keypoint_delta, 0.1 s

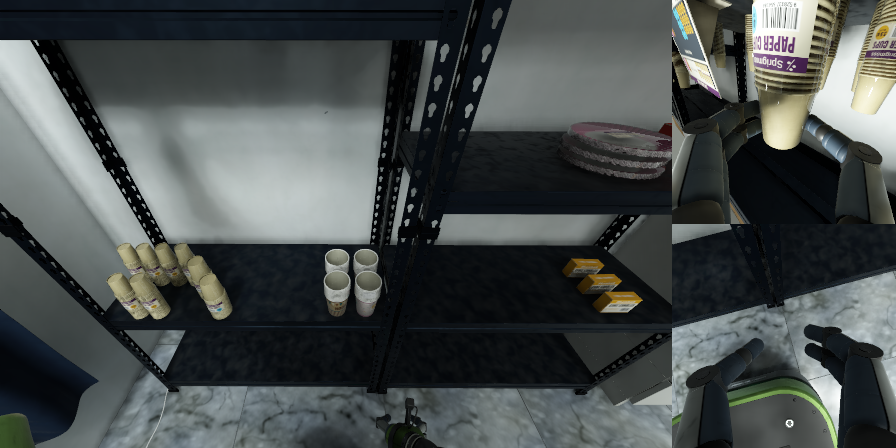R 173 844 214, 12 84 52, 98 -3 -18, 44, tips 0 -31 145, 12 30 146, -12 31 146. L -430 -200 444, 64 2 77, -77 0 64, 44, tips 0 30 145, 12 -32 147, -12 -29 146. Base. Head 0 38. Camera 1277, 0 62 79, 100 0 0

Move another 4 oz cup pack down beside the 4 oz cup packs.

R500500500495500501504500499t500500500i500499500m500500500 L491518441512507491489506509t500485496i500513497m500512497 B500500500
